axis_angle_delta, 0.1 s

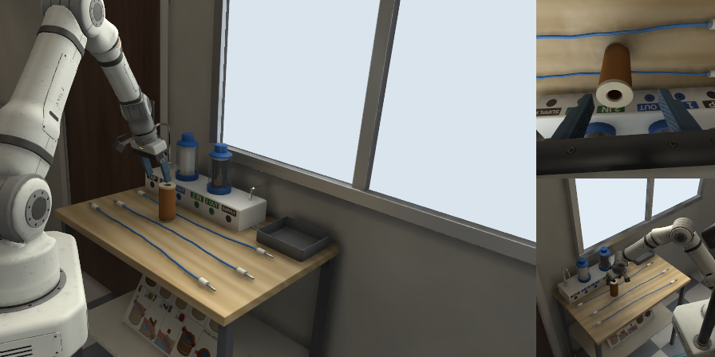R 421 471 151, 30 13 -94, -44 90 -1, 76. Camera 134 -813 616, 43 84 -33, 90 -43 8

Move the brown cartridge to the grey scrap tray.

position: 0.2 0.1 -0.5; rotation: 0.82 -0.19 -0.54 1.1
